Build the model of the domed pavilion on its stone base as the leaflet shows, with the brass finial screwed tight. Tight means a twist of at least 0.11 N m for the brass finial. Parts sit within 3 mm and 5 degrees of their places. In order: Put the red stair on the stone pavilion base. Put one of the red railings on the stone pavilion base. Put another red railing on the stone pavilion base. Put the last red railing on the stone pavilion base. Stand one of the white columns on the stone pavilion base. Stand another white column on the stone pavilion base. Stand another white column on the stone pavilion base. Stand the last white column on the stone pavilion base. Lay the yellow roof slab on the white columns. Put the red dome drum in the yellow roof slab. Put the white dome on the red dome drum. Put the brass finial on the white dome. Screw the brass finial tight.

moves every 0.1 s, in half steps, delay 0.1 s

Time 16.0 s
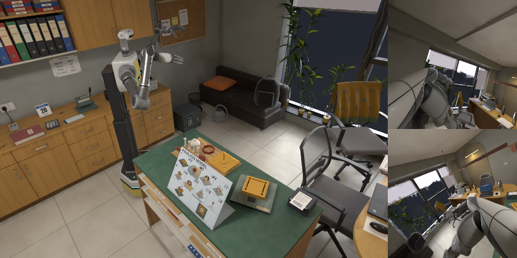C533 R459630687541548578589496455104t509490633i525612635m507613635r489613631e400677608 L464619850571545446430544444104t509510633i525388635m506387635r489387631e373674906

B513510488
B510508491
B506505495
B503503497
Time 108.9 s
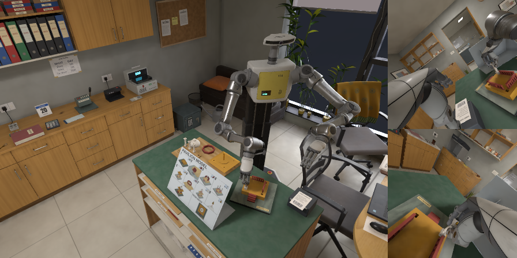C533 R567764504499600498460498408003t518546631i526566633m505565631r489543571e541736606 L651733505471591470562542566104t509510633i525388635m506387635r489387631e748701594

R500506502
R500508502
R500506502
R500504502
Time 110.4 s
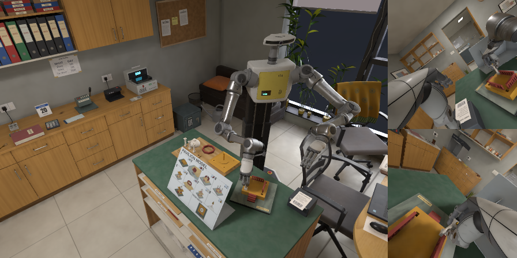C533 R567766504499600498460498408008t518544632i526568633m505567631r489543571e541737607 L651733505471591470562542566104t509510633i525388635m506387635r489387631e748701594

Rt497483502i500512502m501512503
R500494502t498486502m501508503
R500482502i499502501
R500468502t499496501i499499500m501500501
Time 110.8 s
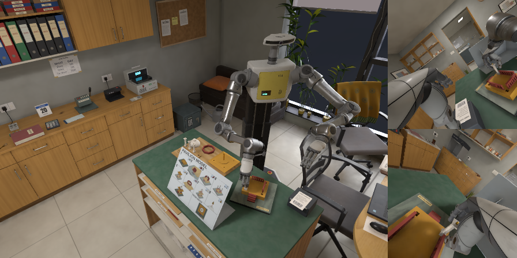C533 R567766504499600498460498408037t515527633i526581635m506579634r489543571e541737607 L651733505471591470562542566104t509510633i525388635m506387635r489387631e748701594

R500452502
R500442502t500499500i500498500e493482476
R496438504
R490442506
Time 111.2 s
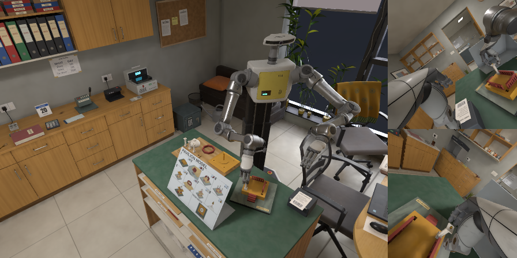C533 R567757504499600498460498408040t514523634i525580635m507579635r489543571e540735604 L651733505471591470562542566104t509510633i525388635m506387635r489387631e748701594

R477448513498502500500
R463456520496504500500
R445468533492506500500
R432476541486508503500
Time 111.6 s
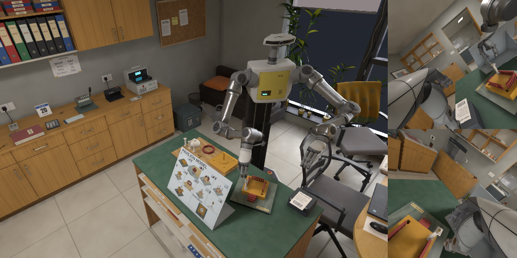C533 R563747506499600497459496409040t514523634i526579635m507579635r489543571e537733604 L651733505471591470562542566104t509510633i525388635m506387635r489387631e748701594

R418484550482508503500
R411488558478510505500e442510585
R409490564476510505500
R409492568476512507500
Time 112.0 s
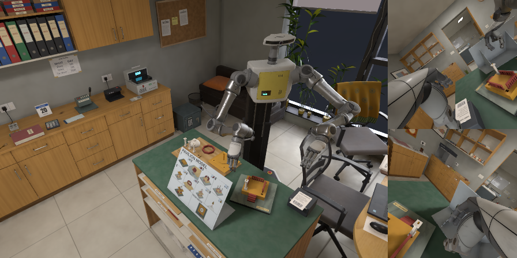C533 R547743515496599485454485413040t514523634i526579635m507579635r489543571e526735618 L651733505471591470562542566104t509510633i525388635m506387635r489387631e748701594

R413496572480512507500
R415498576486512507500
R420498578492512506500e464492592
R422498582498512504500e466486586
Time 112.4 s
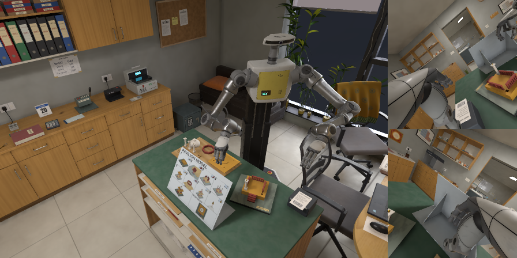C533 R529742529490595471449471419040t514523634i526579635m507579635r489543571e517737640 L651733505471591470562542566104t509510633i525388635m506387635r489387631e748701594

R426498584504512502500e470484579
R430500587508512500500e473482575
R436500589512514497500e475478571
R438500593514514497500e477474571
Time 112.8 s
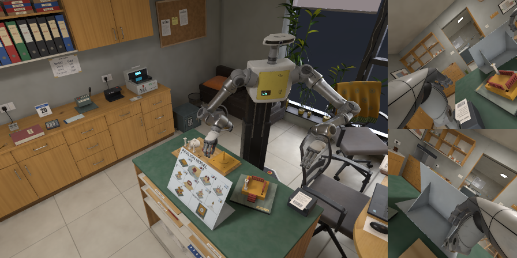C533 R513742546487595473442471424040t514523634i526579635m507579635r489543571e511733658 L651733505471591470562542566104t509510633i525388635m506387635r489387631e748701594

R444502595516512495500e479472571
R446504597518512493500e483472571
R451504598518512489500e487470571
R455506600518512489500e491470572
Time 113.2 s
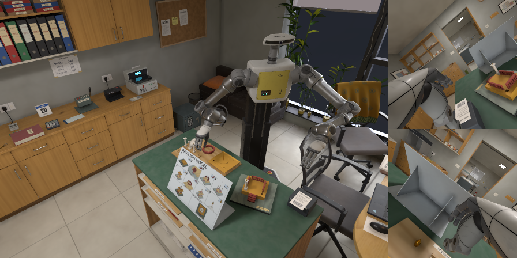C533 R501742566489598484435481427040t514523634i526579635m507579635r489543571e507728675 L651733505471591470562542566104t509510633i525388635m506387635r489387631e748701594

R461508602516512489500e500470578
R467510602514510489500
R473516597512510491500
R478522587510508494500
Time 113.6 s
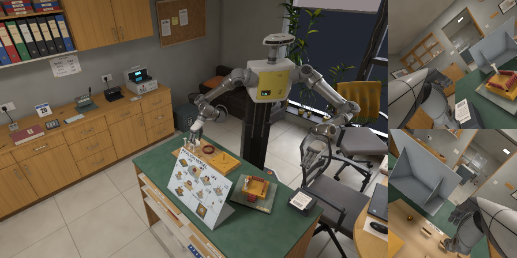C533 R493745586497600495428494431040t514523634i526579635m507579635r489543571e507721692 L651733505471591470562542566104t509510633i525388635m506387635r489387631e748701594

R483528573506508496500
R487534557
R492542538502504500500
R497548524
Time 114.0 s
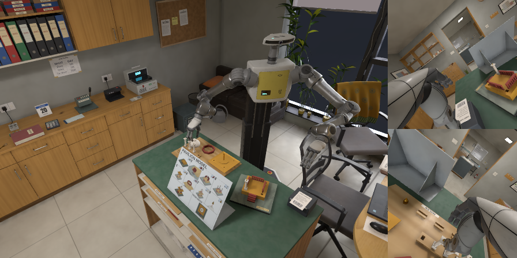C533 R489750602500600499425500434040t514523634i526579635m507579635r489543571e514719706 L651733505471591470562542566104t509510633i525388635m506387635r489387631e748701594

R501542512
R502532506
R502516502
hold
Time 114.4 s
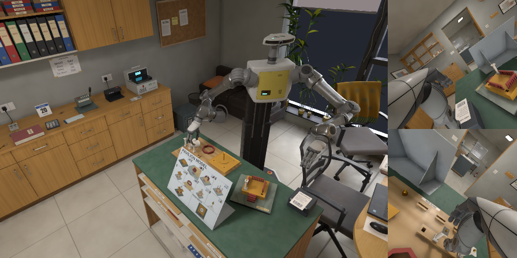C533 R488759605500600500424500435040t514523634i526579635m507579635r489543571e519722709 L651733505471591470562542566104t509510633i525388635m506387635r489387631e748701594

hold
hold
hold
R502512502500502500500
R502528502e510510498
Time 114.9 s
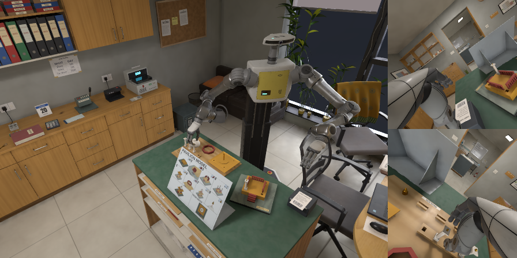C533 R488760605500600500424500435040t514523634i526579635m507579635r489543571e519722709 L651733505471591470562542566104t509510633i525388635m506387635r489387631e748701594

R502540502e514514499
R500542502e516516499
R500536502e516516497
R502528502e512510497
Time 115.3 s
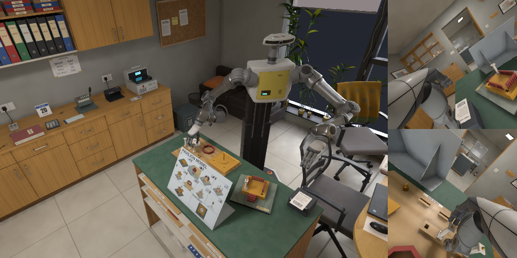C533 R488767605500600501424500435040t514523634i526579635m507579635r489543571e522725709 L651733505471591470562542566104t509510633i525388635m506387635r489387631e748701594

R502514502
hold
hold
Rt501507500i500497500m499497500
Rt501506501i501497501m500497501
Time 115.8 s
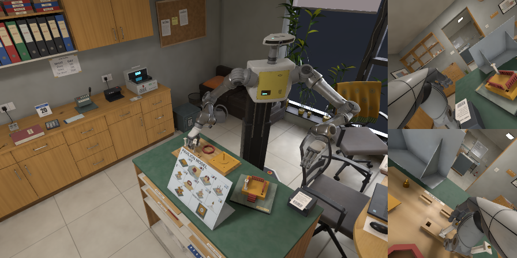C533 R488771605500600500424500435040t514523634i526579635m507579635r489543571e524726708 L651733505471591470562542566104t509510633i525388635m506387635r489387631e748701594

Rt502511499i501494499m499494498
Rt502512498i501494499m500494498
Rt502512498i500494499m500494498
Rt502511498i499494499m500494498
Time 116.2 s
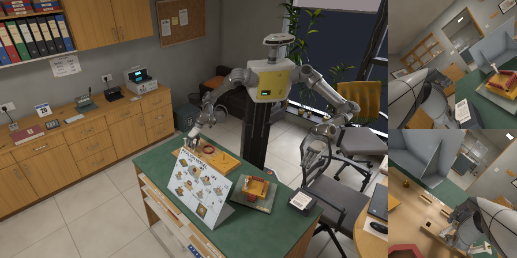C533 R488771605500600500424500435023t516534633i527573635m506573634r489543571e524726708 L651733505471591470562542566104t509510633i525388635m506387635r489387631e748701594

Rt502510498i499494499m500494498
Rt502511497i499494499m500494498
Rt502511496i499494498m500495497
Rt502512495m499495497
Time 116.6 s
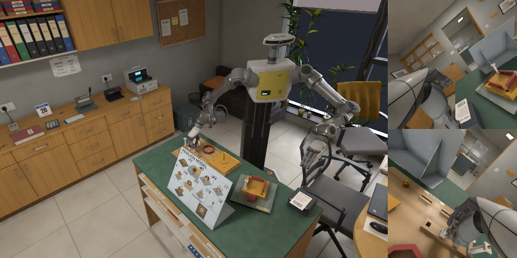C533 R488771605500600500424500435006t518545632i526567634m507567632r489543571e524726708 L651733505471591470562542566104t509510633i525388635m506387635r489387631e748701594

hold
hold
R502488502t502509496i499494498m500496499
R502476502
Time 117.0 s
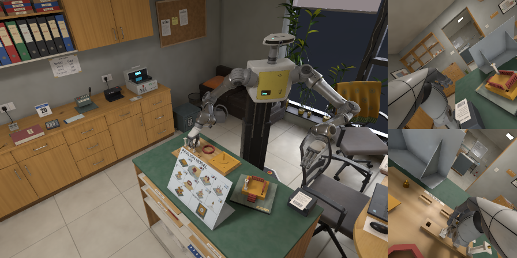C533 R488771605500600500424500435003t518547631i526567634m506566631r489543571e524726708 L651733505471591470562542566104t509510633i525388635m506387635r489387631e748701594

R502464502m500497499
R502458500500498500500
R504450492500494500500
R507444482500490500500
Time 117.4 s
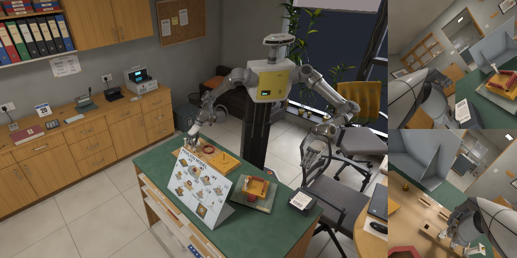C533 R489765604500600500424500435003t518547631i526567634m505566631r489543571e521724709 L651733505471591470562542566104t509510633i525388635m506387635r489387631e748701594

R514448467500484502500
R520456457498480502500
R525464445496474504500
R529468437496468504500
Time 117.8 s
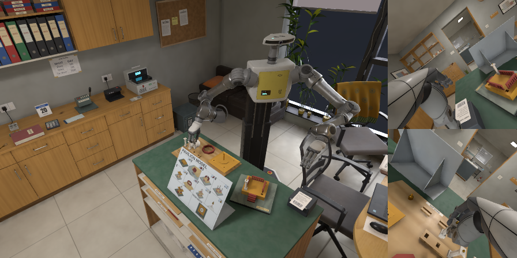C533 R491755598499600500431499428003t518547631i526567634m505566631r489543571e514720704 L651733505471591470562542566104t509510633i525388635m506387635r489387631e748701594

R533474432494464506500e456484454
R537478432492464506500
R539482434490464508500
R541484438490462508500
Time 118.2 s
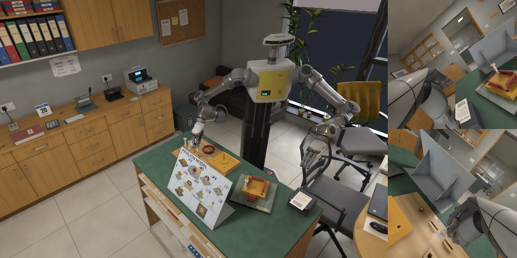C533 R497750584495600496450494414003t518547631i526567634m505566631r489543571e506718695 L651733505471591470562542566104t509510633i525388635m506387635r489387631e748701594

R543486440490462508500
R545486442490464508500
R547488444490464508500
R547488444492464508500
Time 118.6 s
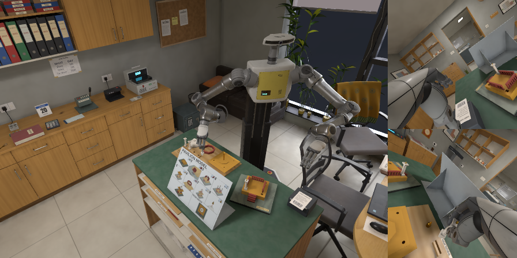C533 R505748570490599488475486404003t518547631i526567634m505566631r489543571e501717687 L651733505471591470562542566104t509510633i525388635m506387635r489387631e748701594

R550488446494462506500
R554490445494462506500
R556490449494462506500
R558490451496462506500
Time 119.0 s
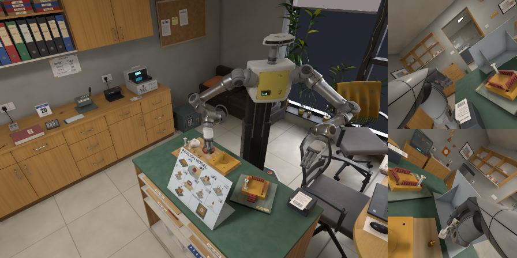C533 R515746558489598482502482402003t518547631i526567634m505566631r489543571e496714676 L651733505471591470562542566104t509510633i525388635m506387635r489387631e748701594

R560492453498462504500
R562494453498462504500
R564494455500462502500
R564492459500462502500
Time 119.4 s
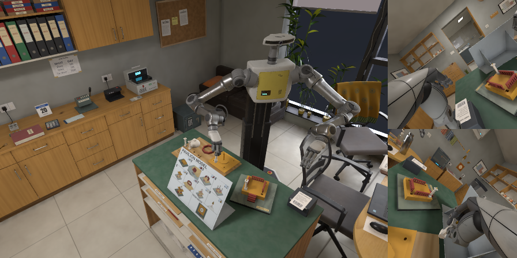C533 R526744547489597478529481406003t518547631i526567634m505566631r489543571e491709663 L651733505471591470562542566104t509510633i525388635m506387635r489387631e748701594

R566492461502462502500
R568494463506462502500
R568496465510462500500
R569496467512462497500
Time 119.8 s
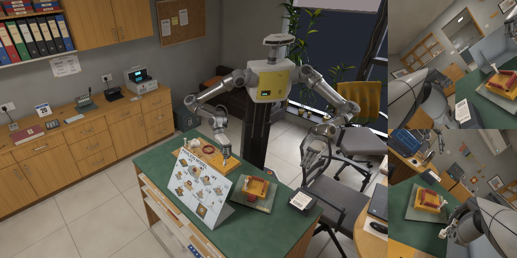C533 R540744539493597478553485416003t518547631i526567634m505566631r489543571e487702648 L651733505471591470562542566104t509510633i525388635m506387635r489387631e748701594

R571496469514464497500
R573496471514464497500
R575500474514464497500
R575502476516464497500
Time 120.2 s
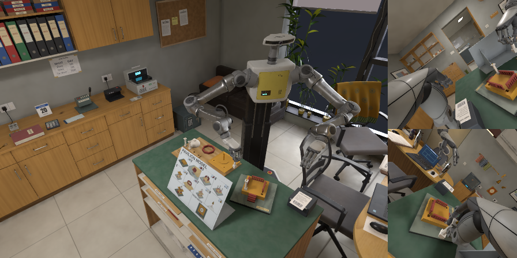C533 R554744532498599486573492432003t518547631i526567634m505566631r489543571e488696629 L651733505471591470562542566104t509510633i525388635m506387635r489387631e748701594

R573504479514466497500
R569506481510470498500
R559512485508474498500
R548516490506478500500
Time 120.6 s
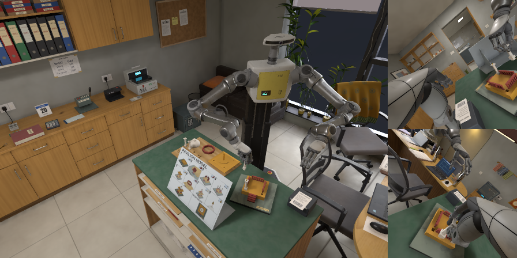C533 R568745527502600496587497450003t518547631i526567634m505566631r489543571e495696613 L651733505471591470562542566104t509510633i525388635m506387635r489387631e748701594

R534526494502484500500
R524534499500492500500
R512534501500496498500
R504528502
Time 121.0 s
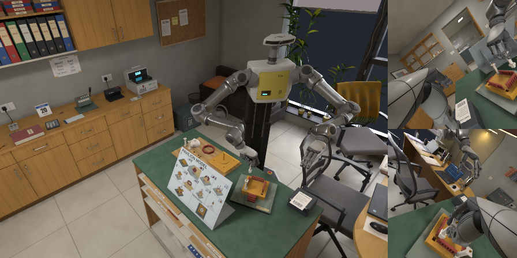C533 R576751525502600499592498461003t518547631i526567634m505566631r489543571e501700606 L651733505471591470562542566104t509510633i525388635m506387635r489387631e748701594

R500516502
hold
hold
hold
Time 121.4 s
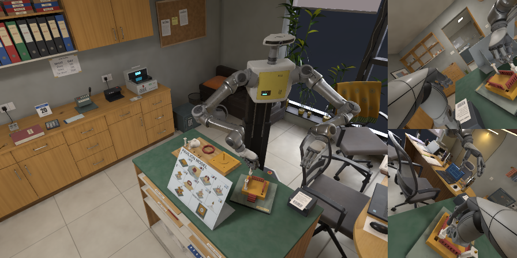C533 R576755525503600499592497462003t518547631i526567634m505566631r489543571e502702606 L651733505471591470562542566104t509510633i525388635m506387635r489387631e748701594

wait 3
R500500504498502498500
R498502504498504496500
R498508504498504494500
R498512504
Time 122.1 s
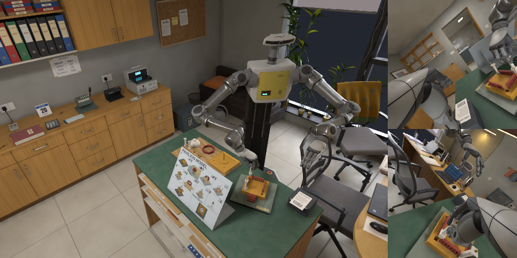C533 R576756525505600498592495460003t518547631i526567634m505566631r489543571e502703607 L651733505471591470562542566104t509510633i525388635m506387635r489387631e748701594

R500520504
R502526502500500498500
R502526502
R502518502
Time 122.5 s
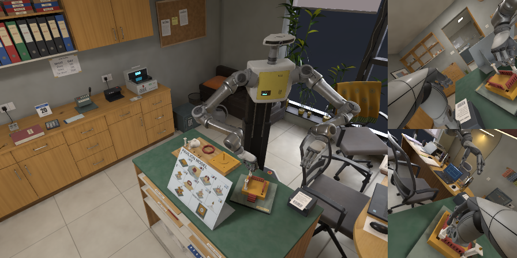C533 R576760525507600498591493460003t518547631i526567634m505566631r489543571e502705609 L651733505471591470562542566104t509510633i525388635m506387635r489387631e748701594

R500508504
hold
hold
hold
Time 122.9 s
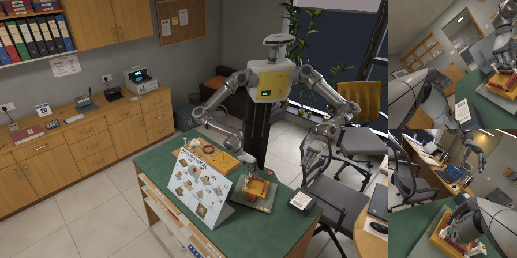C533 R576762526507600498591493460003t518547631i526567634m505566631r489543571e503706609 L651733505471591470562542566104t509510633i525388635m506387635r489387631e748701594

hold
R502498502
R502500502
hold
R500502502
R500502502
R502504502
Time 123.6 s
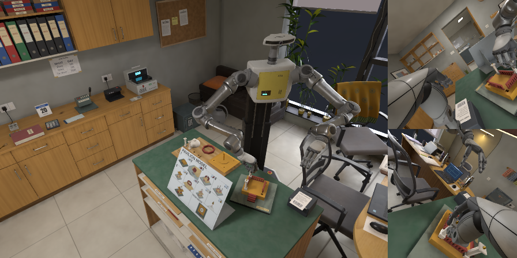C533 R576763525507600497591493460003t518547631i526567634m505566631r489543571e503706609 L651733505471591470562542566104t509510633i525388635m506387635r489387631e748701594

R502504504
R502506504
R502506502
R502506502
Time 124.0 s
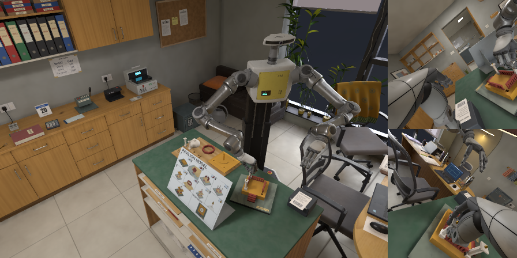C533 R576764526507600498591493460003t518547631i526567634m505566631r489543571e503707609 L651733505471591470562542566104t509510633i525388635m506387635r489387631e748701594

R500504502
R500504502
R502502502
hold
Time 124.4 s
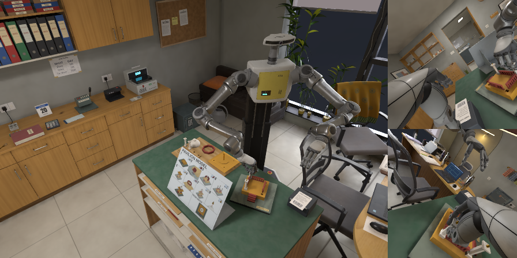C533 R576766525507600497591493460003t518547631i526567634m505566631r489543571e503708609 L651733505471591470562542566104t509510633i525388635m506387635r489387631e748701594

hold
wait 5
Rt501504498i499497499m500498499
Rt500501500i500499500m500499500
R502498502t500499500i500501500m500501500
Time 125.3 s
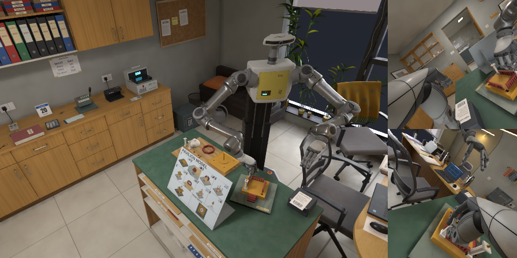C533 R576766525507600497591493460004t518547631i526567634m505566631r489543571e504708609 L651733505471591470562542566104t509510633i525388635m506387635r489387631e748701594

hold
Rt500499500i500501500m500502500
Ri500501500
Rt499494500i500506500m500506500
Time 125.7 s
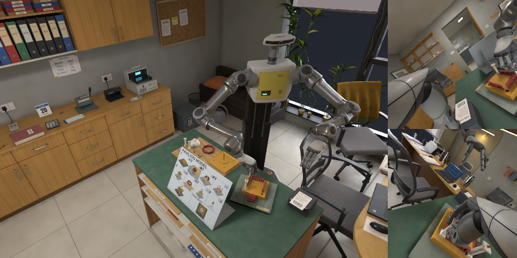C533 R576766525507600498591493460007t518545631i526569634m505567631r489543571e504708609 L651733505471591470562542566104t509510633i525388635m506387635r489387631e748701594

Rt497483502i500511501m500512502
Rt497482502m501512503
R502496502t497485502m501508503
R502486502i499501500
